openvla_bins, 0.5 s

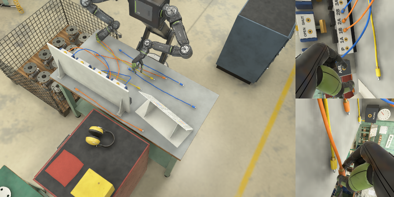R -442 -535 2228, -66 -3 75, -50 76 -41, 3, tips 14 34 124, 16 59 126, 7 45 64, -10 41 57, -21 40 52. L -74 -211 1950, 13 96 25, 98 -17 12, 18, tips 15 -24 125, 15 -70 125, 7 -43 74, -10 -40 66, -21 -39 59. Base. Camera 2550, 3 -48 -88

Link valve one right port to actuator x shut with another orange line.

148 179 55 144 97 66 0 129 135 126 129 122 126 128 129 127 128 130 127 128 129 127 128 128 128 128 128 128 47 128 128 128 128 128 128 128 128 128 128 128 128 128 128 128 128 128 128
